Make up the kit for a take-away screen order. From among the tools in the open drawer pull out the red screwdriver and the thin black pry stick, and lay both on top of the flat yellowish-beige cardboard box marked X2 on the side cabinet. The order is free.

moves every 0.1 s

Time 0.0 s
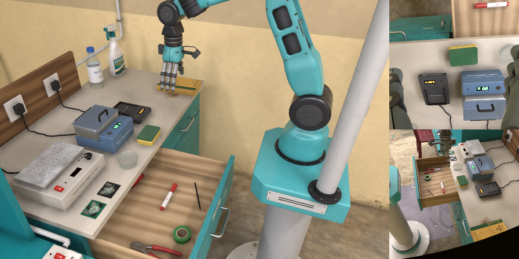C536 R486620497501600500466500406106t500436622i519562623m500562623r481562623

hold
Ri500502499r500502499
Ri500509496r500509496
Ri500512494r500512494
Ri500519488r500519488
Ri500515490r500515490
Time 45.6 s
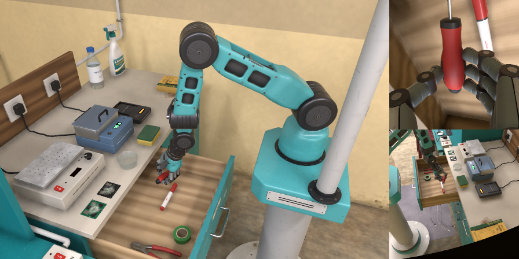C536 R476697460466593513575535445020t500482622i519515623m500517623r481515623

R503452521499506499500
R501456529499509499500
R499461536498511499500
R497465540498513499500
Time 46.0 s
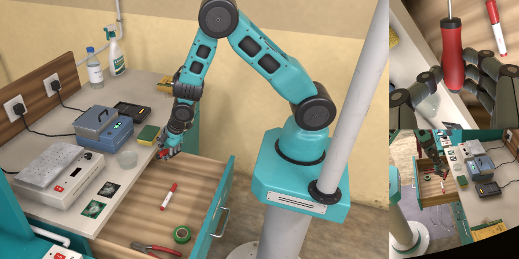C536 R477679470468594515570534437020t500482622i519515623m500517623r481515623

R495470544498515499500
R494474546499515500500
R494478549499515500500
R495481550499515500500
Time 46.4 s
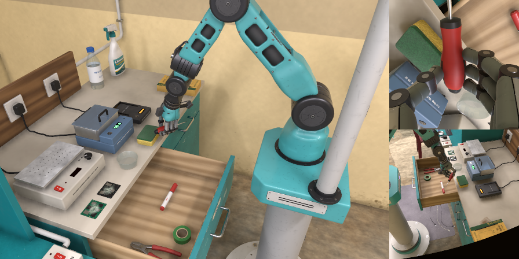C536 R475666492473594519552531421020t500482622i519515623m500517623r481515623

R496484551499515500500
R496486552499515500500
R497489552500515500500
R498491553500515500500
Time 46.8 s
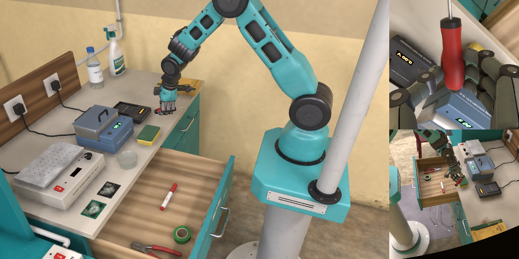C536 R474659515478595524532530410020t500482622i519515623m500517623r481515623

R499492553500515501500
R501494554500515501500
R502496553500514501500
R503497553500515501500
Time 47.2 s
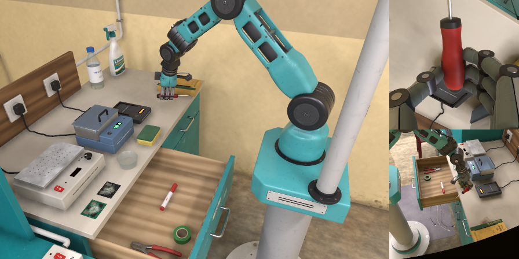C536 R474657538483595528511530405020t500482622i519515623m500517623r481515623

R504498553501515501500m500491497
R505500553501515501500
R505501553501514502500
R506502554501514502500
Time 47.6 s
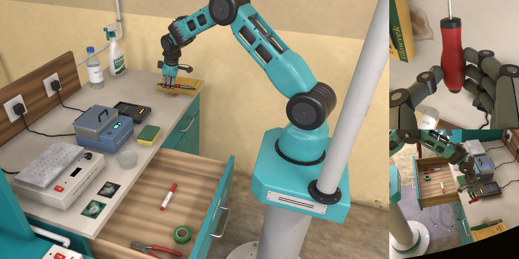C536 R476657562488594532489530405020t500482622i519515623m500517623r481515623

R507503553502512501500
R508505553502510501500
R508507552501507501500
R508509552501504501500
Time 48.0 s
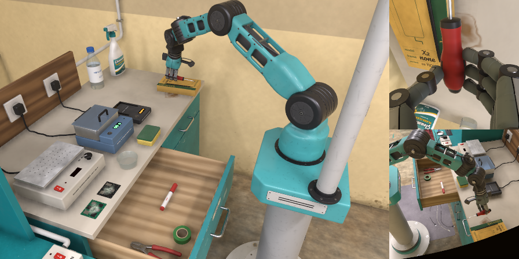C536 R480658582491593535475532408020t500482622i519515623m500517623r481515623

R506513549
R505516544
R503519534
R502520524
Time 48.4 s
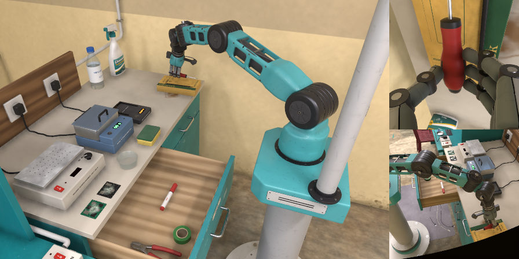C536 R482666603491593535473532409020t500482622i519515623m500517623r481515623

R501518513
R500513505
R499507502
hold
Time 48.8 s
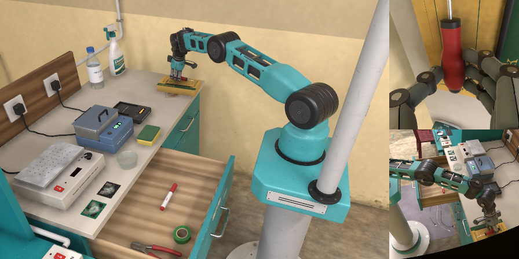C536 R483672607491593535473532409020t500482622i519515623m500517623r481515623

hold
hold
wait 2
R500502501
R500504502
